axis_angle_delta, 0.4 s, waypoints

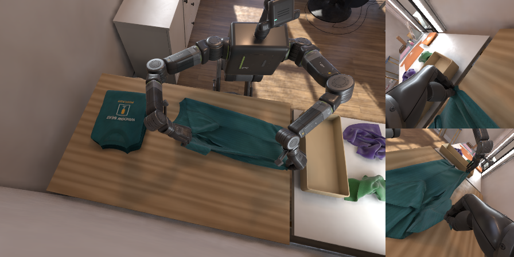R 511 -363 158, 0 0 -100, 8 100 0, 0, tips 13 47 122, 21 48 125, 2 49 125, -13 47 121, -28 49 109. L 626 156 104, 0 0 -100, -53 -85 0, 0, tips 14 -41 125, 21 -53 126, 4 -48 125, -12 -47 121, -27 -49 109. Base. Camera 861 -297 1070, -40 -2 -92, -3 100 -1

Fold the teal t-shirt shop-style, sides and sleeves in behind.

right position: 0.0 0.0 0.0; rotation: 0.57 -0.12 0.81 0.1; thumb: 0.7 2.9 -1.7; index: -0.3 -2.0 -1.1; middle: 0.3 -1.0 -0.5; ring: 0.0 0.0 0.0; little: 0.0 0.0 0.0
left position: 0.0 0.0 0.0; rotation: 0.06 -0.43 0.90 0.7; thumb: 0.6 -3.9 -2.1; index: -0.2 2.4 -1.1; middle: 0.1 0.9 -0.5; ring: 0.0 0.0 0.0; little: 0.0 0.0 0.0
base: 0.0 0.0 0.0
